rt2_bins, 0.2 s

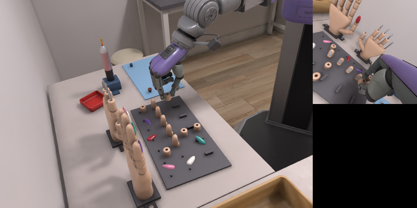R 619 -295 875, 0 0 -100, 81 -58 0, 0, tips 15 37 121, 16 64 122, 6 33 80, -8 29 72, -16 30 63. Base. Camera 1126 35 1312, -64 -47 -61, -52 85 -11

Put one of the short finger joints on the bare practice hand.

0 147 110 153 131 128 128 255 128 128 128 128 128 128 128 128 126 128 127 126 128 128 127 128 128 128
